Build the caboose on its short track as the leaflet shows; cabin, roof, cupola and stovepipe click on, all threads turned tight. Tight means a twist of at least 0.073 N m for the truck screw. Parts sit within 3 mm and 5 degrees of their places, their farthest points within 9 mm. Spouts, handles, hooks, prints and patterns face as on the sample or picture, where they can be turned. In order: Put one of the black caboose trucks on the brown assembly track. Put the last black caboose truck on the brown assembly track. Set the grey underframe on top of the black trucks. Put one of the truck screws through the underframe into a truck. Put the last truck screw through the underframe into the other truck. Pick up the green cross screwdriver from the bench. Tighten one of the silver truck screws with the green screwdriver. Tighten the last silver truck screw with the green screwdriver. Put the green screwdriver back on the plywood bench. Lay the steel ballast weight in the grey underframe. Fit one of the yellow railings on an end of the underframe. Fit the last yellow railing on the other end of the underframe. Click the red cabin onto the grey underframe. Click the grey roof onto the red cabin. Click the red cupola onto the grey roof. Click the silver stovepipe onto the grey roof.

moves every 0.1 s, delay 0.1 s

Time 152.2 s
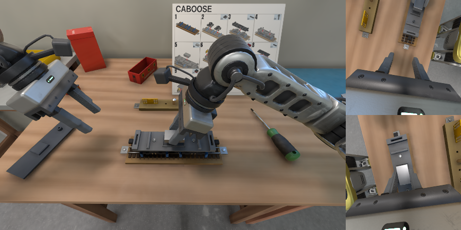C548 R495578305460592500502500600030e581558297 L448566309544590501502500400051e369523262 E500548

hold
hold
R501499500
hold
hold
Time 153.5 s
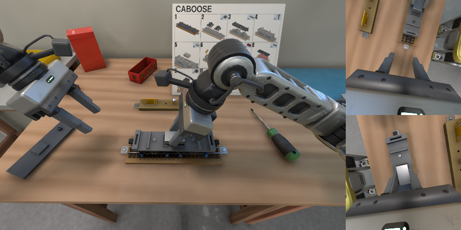C548 R495579305460592501502500600030e582559296 L448567309544590501502500400051e369523262 E500548

R500505499500500499500
hold
hold
R500501500499500500510
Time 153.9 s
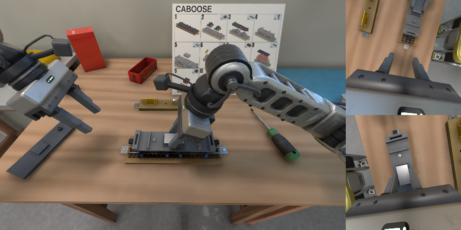C548 R494581305460592501502500600030e582559296 L448567309544590501502500400051e370523262 E500548

hold
R500502500500500500500
hold
R500499500 L500500500500499500500
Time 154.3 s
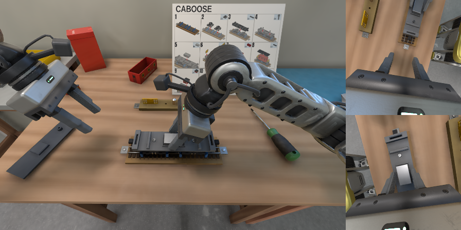C548 R494581305460592500502500600040e582560296 L448567309544590501502500400051e369523262 E500548

R500494500 L502501503500497500500
R501488502500502500503 L504503507500494500503
R504485510500509500500 L508505513500488501500e504496510
R508484519500517500505 L512506519500482501500e505493513
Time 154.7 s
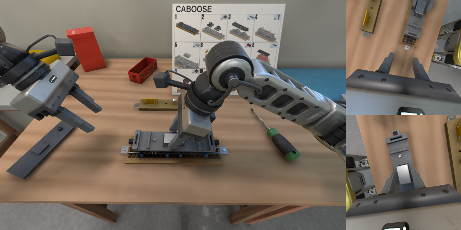C548 R495579305460592501503500600042e582558296 L449567311544590503506500400054e370523263 E500548

R512489525501523501500 L515507523500478500500
R513495528501526501504 L516508525500475500504
R513499529501527500500 L516508525500474500500
R513501529501528500504 L516508525501475500503
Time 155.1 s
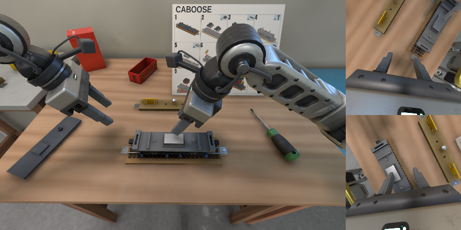C548 R499574315462591514533500594051e584556296 L455570320541590515536500407058e373521270 E500548

R514502528501527500500 L515508525500475500500
R514502529501527501504 L515508524500474500500
R514502529501527501500 L515508525500474500500e522493527
R514502528501527500504 L515508525500474500505e524493527
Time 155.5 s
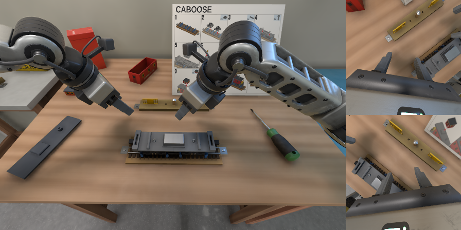C548 R505575327470591529568499573059e585555296 L462574330532590529568500427061e380519281 E500548

R514501527501527500500 L515508525501474500500e527494527
R515501527501527500504 L514509523500475500500
R515503527501527501500 L514508523500475500500
R515504527501526501503 L514508523500475500504
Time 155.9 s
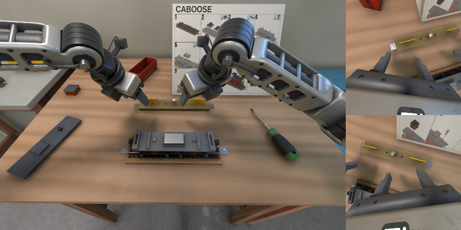C548 R511576339483591539591499541067e583555297 L468577341519590539590500456066e392516292 E500548

R514507525501525500500 L514508522501476500500
R513509522501523500500 L512507519501479500500
R508511514500515500500 L508505513500485500500
R504511506500506500500 L505503508500490500500
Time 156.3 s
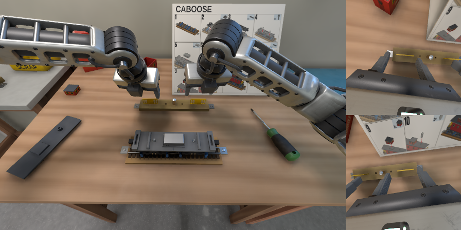C548 R517578350498590543600500505070e580555299 L474581350504590543599500490070e405517301 E500548

R501507502
L501500501
R500500500500500500500
hold
hold
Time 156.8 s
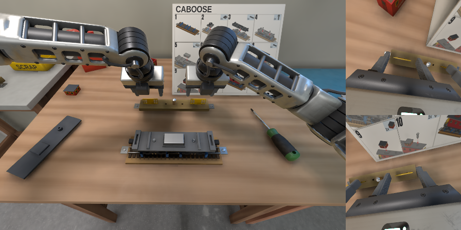C548 R518582352501590543600500499070e579556298 L475582352500590544600500498070e409518303 E500548

L499505499
L499511499500500500496
L499515499
L500516500
L500515500
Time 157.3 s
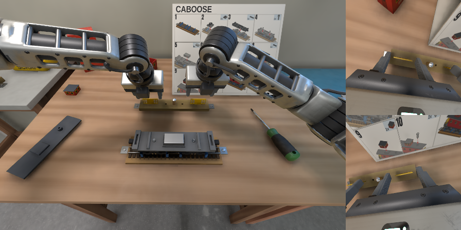C548 R518581352501590543600500499070e579556298 L475585352500590544600501498066e409520303 E500548

L500512500
L500507500
hold
hold
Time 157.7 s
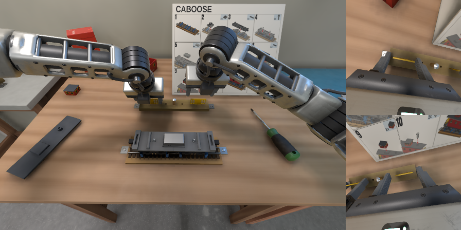C548 R518581352500590543600500499070e579556298 L475591352500590544600500498066e409523304 E500548

hold
L500500500500500499497
hold
L500500500500500500497
hold
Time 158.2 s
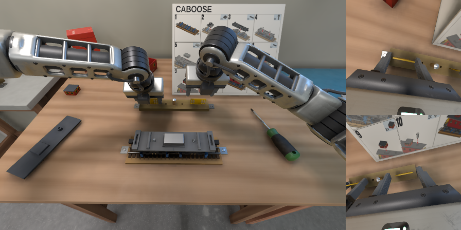C548 R518581352500590543600500499070e579556298 L475591352501590544600500498060e409523304 E500548

L500500500500500500497
hold
L500500500500500500497
hold
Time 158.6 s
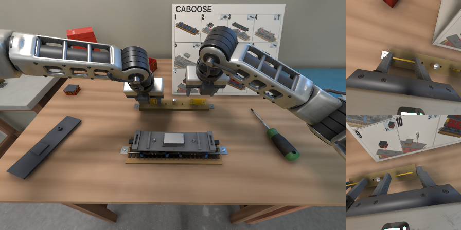C548 R518581352500590543600500499070e579556298 L475591352501590544600500498057e409523304 E500548

L499500500500500500497
hold
L500496500
L500490500e500490499
L500479498500502500500e497486497
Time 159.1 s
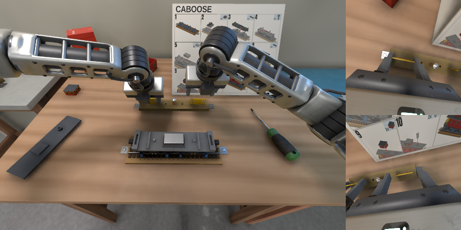C548 R518581352500590543600500499070e579556298 L475589352501590544600500498054e409521304 E500548

L500468494500505500500e492483494
L500467488500512500500
L499477480500521500500
L499487474500527500500
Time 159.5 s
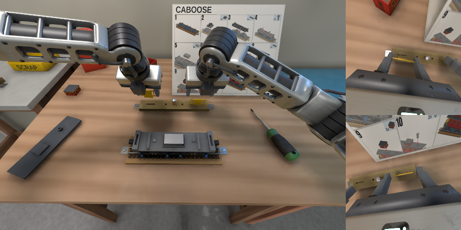C548 R518582352500590543600500499070e579556298 L475578348507590543599500485054e405516301 E500548

L499491472500529500500
L500494471500529500500
L500496471500529500500
L499497471500529501500
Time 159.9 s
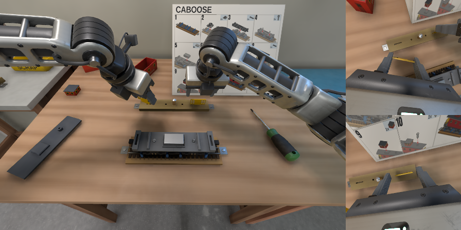C548 R518582352500590543600500499070e579556298 L475574335526590536581500442054e392516292 E500548

L499497471500529501500e482500484
L499497471500529500500
L498497470499530500500
L498497470499530500500
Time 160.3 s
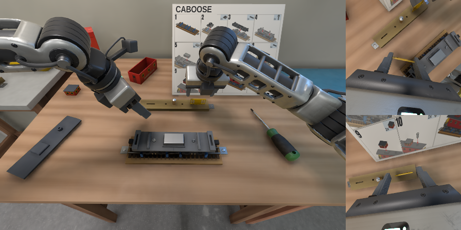C548 R518582352500590543600500499070e579556298 L474572324537590524554501416054e387517287 E500548

L498498470500529500500
L498500471500528500500
L497503472500527500500
L497507478500522500500
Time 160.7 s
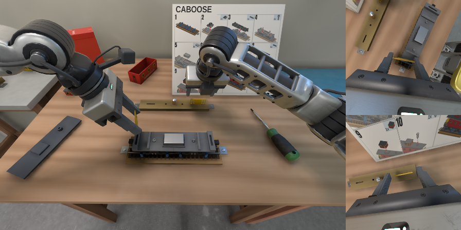C548 R518582352500590543600500499070e579556298 L473572311543590507515500401054e382519283 E500548

L498511487500513500500
L500511495e501502501
Le501499501
L500501500
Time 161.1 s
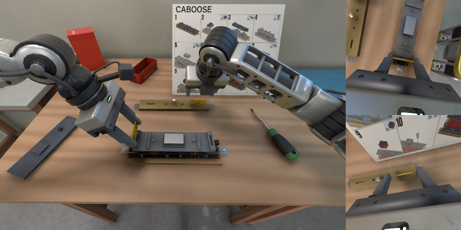C548 R518582352500590543600500499070e579556298 L472576306544590500498500400054e380522281 E500548

hold
hold
R500505500 L500503500
R499511499500500500497 L500505499500501501500
R499516500 L500506499
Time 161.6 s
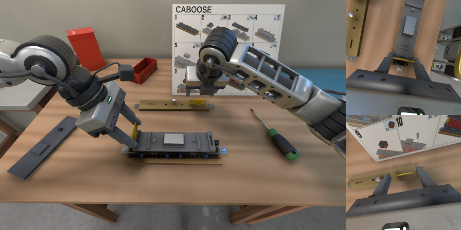C548 R518582352500590543600500499070e579557298 L472576306544590500498500400054e380522281 E500548

R499517500 L500505500
R500515500 L500504500
R500511500 L500503500
R500507500
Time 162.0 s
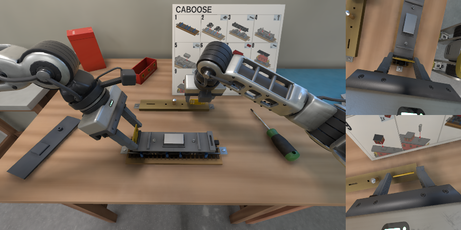C548 R518589352501590543600500499067e580560297 L472578306543590499497500400054e381522282 E500548

R500503500500500500497
hold
hold
L500502500
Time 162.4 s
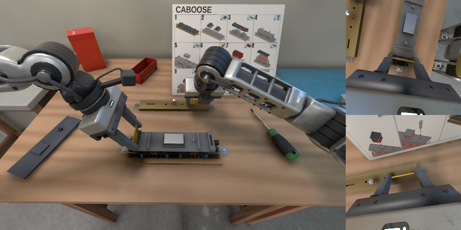C548 R518591352501590543600500499064e580560296 L472579306543590499497500400054e381523282 E500548

hold
L500502500500500500500
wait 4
R499500500
hold
hold
hold
R500501500500500500497
R500501500500500500496
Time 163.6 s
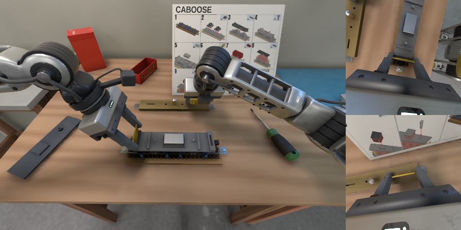C548 R518591351501590543600500499064e580560296 L472579306544590499497501400054e381523282 E500548

hold
R500500501500500500497
hold
R500500500500500500497
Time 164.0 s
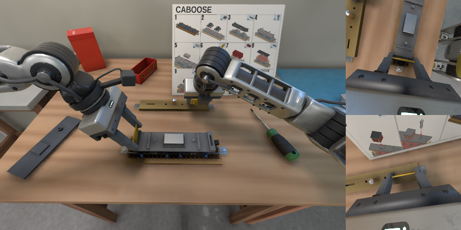C548 R518591351501590543600500499057e580560296 L472579306544590499497501400054e381523282 E500548

hold
R500500500500500500497
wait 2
R500496500
R500490500
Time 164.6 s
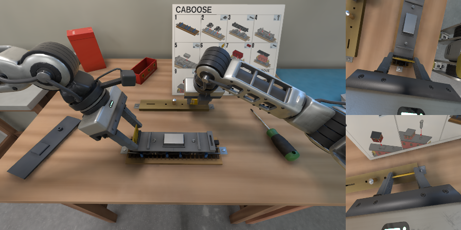C548 R518591351500590543600500499054e580560296 L472579306544590499497501400054e381523282 E500548

R500480498500498500500
R500469495500495500500
R500467489500488500500
R500476480500479500500
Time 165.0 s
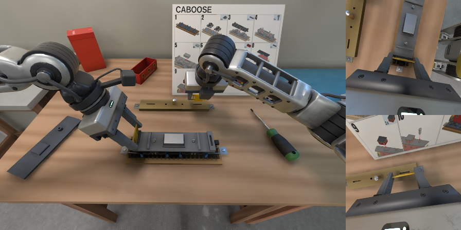C548 R518581350498590544600500505054e581555298 L472579306544590499497501400054e381523282 E500548

R500486474500473500500
R500492471499471500500
R500495471499471500500
R501496471500471500500
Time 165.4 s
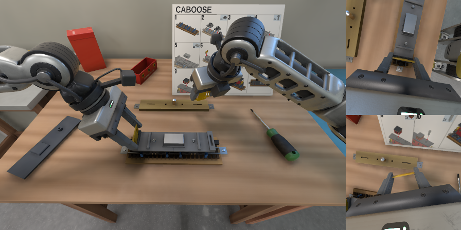C548 R518575340484590540593500537054e588554294 L472579306544590499497501400054e381523282 E500548

R501497471500471500500
R501497471499472500500
R501497471499472500500
R501497470500471500500
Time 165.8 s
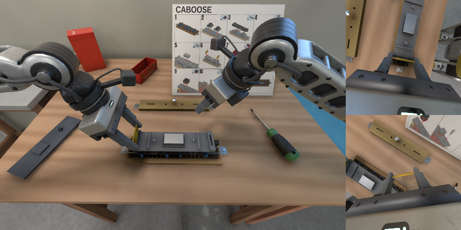C548 R518573326467590528565500576054e599553287 L472579306544590499497501400054e381523282 E500548

R502497470500471500500
R502498470499471500500
R502500471499472500500
R502503472500473500500
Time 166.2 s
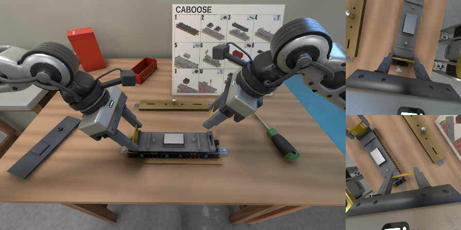C548 R519572315459590514533500595054e602552283 L472579306544590499497501400054e381523282 E500548

R502507478500479500500
R501511487499488500500
R501511495499495500500
hold
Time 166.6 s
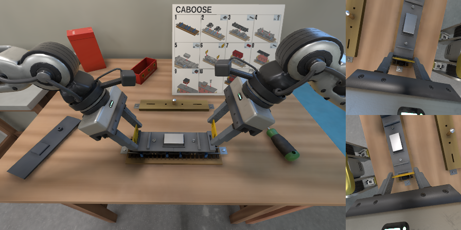C548 R519575305457590501503500600054e605553280 L472579306544590499497501400054e381523282 E500548

hold
hold
R499503500501500500500
R498505500
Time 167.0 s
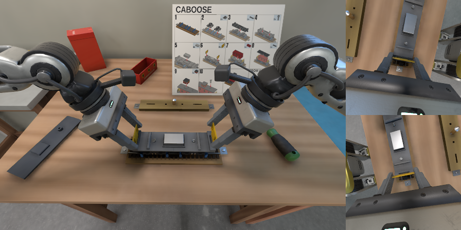C548 R519576305457590501502500600054e605554279 L472579306544590499497501400054e381523282 E500548

R498506500
R499505500
R500505500
R500504500
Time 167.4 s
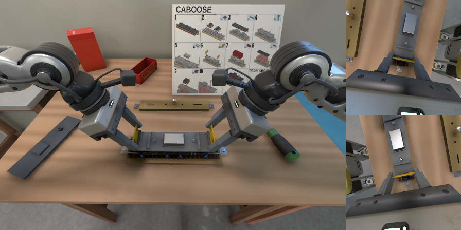C548 R519578305457590501502499600054e605555279 L472579306544590499497501400054e381523282 E500548

hold
hold
R500507500500500500496 L500505500500500500496
R500510500 L500508500
R499510501 L500509500
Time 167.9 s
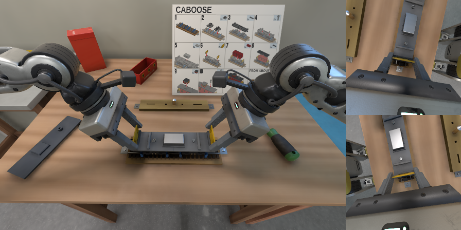C548 R519579305456590502501499600054e605555278 L472579306544590500497501400054e381523282 E500548

R499509501 L500509500
R499510501
hold
hold
R499507501 L500507500
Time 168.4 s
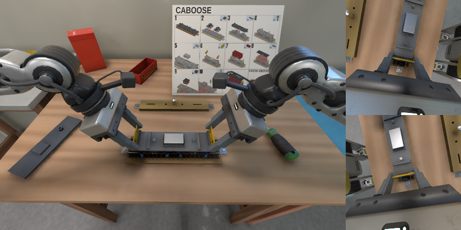C548 R519580306456590502501499600054e606556278 L472580306544590500498501400054e380524282 E500548

R499505501 L500505500500500500500
R499503500500500500500 L500502500
R499501500501500500511 L500500500500500500511
R499500500
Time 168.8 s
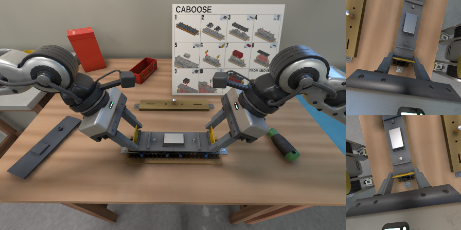C548 R519580305456590502501499600060e606555278 L472579306545589500497501400065e380523281 E500548

hold
R500500500
R501500500 L500499500
R501497500 L500494500
R500492500 L500488501
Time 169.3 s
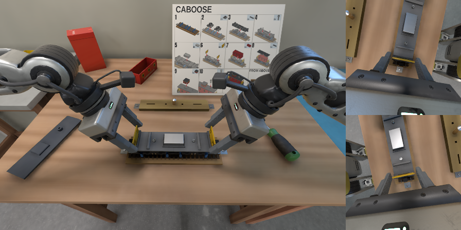C548 R519580305456590502501498600065e606556278 L472579306545589500497501400065e380523281 E500548

R503486501 L499478506500498500500
R508481501499501500500 L499471515500495500500
R520480502 L498477532501490499500e504488503
R531483504 L497488548501485498503
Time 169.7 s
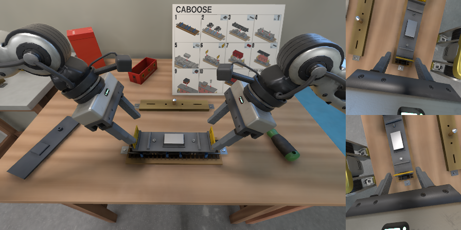C548 R520574305456590502502499600065e606553279 L472571309545589501501501400065e381520281 E500548

R537488505500501500500 L496499556501482498500
R538492505499502500500 L495505558501481498500
R533495504 L494508558502481498500
R526496503500501500500 L494508557502481498500e513501514
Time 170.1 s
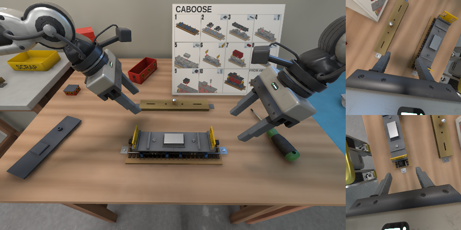C548 R537568307456590502504500600065e616545266 L470569334545588515528502404068e386520287 E500548

R518498503 L495509557502481497500e516501516
R511499502 L495508558502481497503
R505500501 L494509558502481498500
L493509557502480498500
